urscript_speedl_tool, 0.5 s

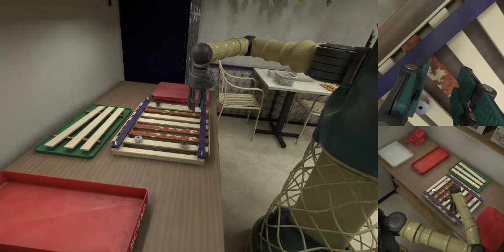R 64 370 866, 0 100 1, -88 0 -47, 37. Base. Camera 457, 4 49 87, 100 -8 0

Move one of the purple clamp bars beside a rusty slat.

speedl(in_tool([0.122, 0.021, -0.001, 0.01, 0.01, 0.68]), a=5)
rq_move(171)
set_base([0.000, 0.000, 0.000])
